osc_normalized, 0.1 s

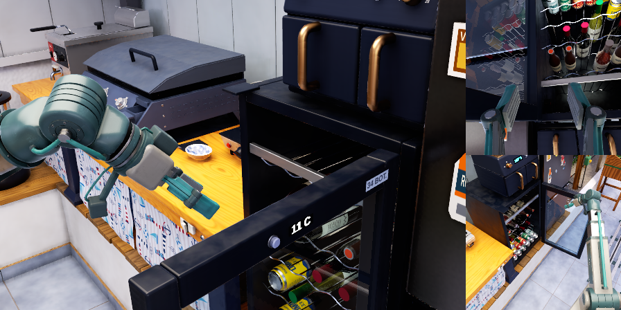R 553 -404 613, 68 -6 -73, 10 99 1, 56. Base. Camera 276 -1023 981, 44 80 -41, 87 -49 -5

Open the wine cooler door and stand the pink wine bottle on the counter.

[0.099, 0.075, -0.086, -0.006, -0.018, 0.016, -0.16, 0.000, 0.000, 0.000]
